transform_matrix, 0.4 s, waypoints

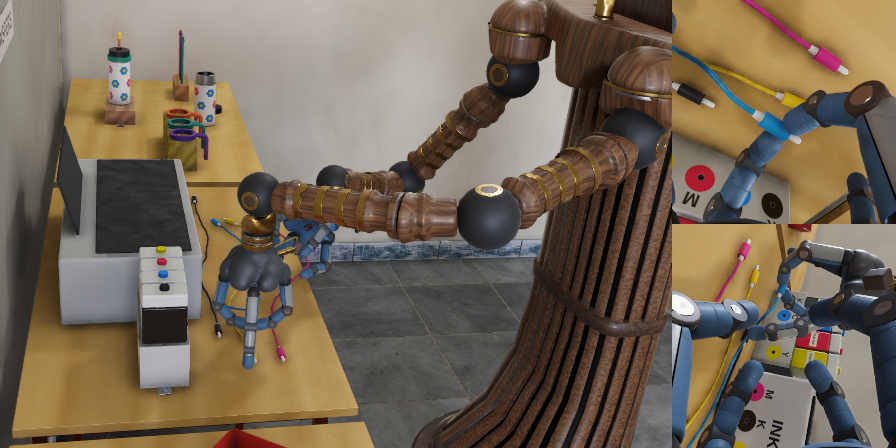R 699 16 126, 57 77 -28, 68 -26 68, 65, tips 0 -42 179, 43 0 179, 0 43 179, -43 0 179. L 820 171 61, 0 0 -100, -96 29 0, 9, tips 0 13 163, 116 0 176, 0 -15 163, -116 0 177. Base. Camera 1213 1594 959, -33 -85 -41, -94 32 9
right matrix: -0.456 0.685 0.569 0.699 0.577 -0.259 0.775 0.016 0.678 0.681 -0.277 0.126; gripper: 0.065; thumb: 0.000 -0.042 0.179; index: 0.043 0.000 0.179; middle: 0.000 0.043 0.179; ring: -0.043 0.000 0.179
left matrix: -0.290 -0.957 0.003 0.820 -0.957 0.290 -0.001 0.171 0.000 -0.003 -1.000 0.061; gripper: 0.009; thumb: 0.000 0.013 0.163; index: 0.116 0.000 0.176; middle: 0.000 -0.015 0.163; ring: -0.116 0.000 0.177
base: 0.000 0.000 0.000

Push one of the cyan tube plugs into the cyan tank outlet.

right matrix: -0.456 0.685 0.569 0.699 0.577 -0.259 0.774 0.016 0.678 0.681 -0.277 0.126; gripper: 0.066; thumb: 0.000 -0.043 0.179
left matrix: -0.532 -0.847 -0.005 0.811 -0.847 0.532 -0.001 0.167 0.003 0.004 -1.000 0.069; gripper: 0.000; thumb: 0.000 0.008 0.159; index: 0.115 0.000 0.177; middle: 0.000 -0.007 0.157
